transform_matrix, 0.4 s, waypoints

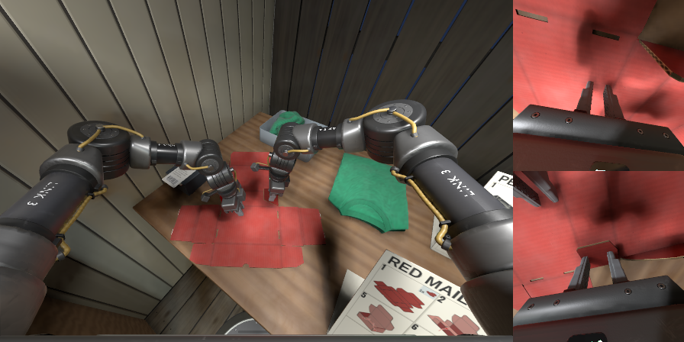R 571 -60 43, 7 12 -99, 100 -3 6, 33. L 515 61 17, -1 -26 -97, 100 -4 0, 20. Base. Head 0 48. Camera 127 1 663, 68 0 -74, 0 -100 0
right matrix: 0.026 0.997 0.067 0.571 0.993 -0.033 0.117 -0.060 0.119 0.064 -0.991 0.043; gripper: 0.033
left matrix: 0.038 0.999 -0.010 0.515 0.965 -0.040 -0.259 0.061 -0.259 0.000 -0.966 0.017; gripper: 0.020
base: 0.000 0.000 0.000
head: 0.000 0.831

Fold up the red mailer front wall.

right matrix: 0.027 0.999 0.040 0.529 0.999 -0.028 0.039 -0.101 0.040 0.039 -0.998 0.060; gripper: 0.060
left matrix: 0.038 0.999 -0.011 0.516 0.965 -0.040 -0.257 0.061 -0.258 0.000 -0.966 0.008
base: 0.000 0.000 -0.001
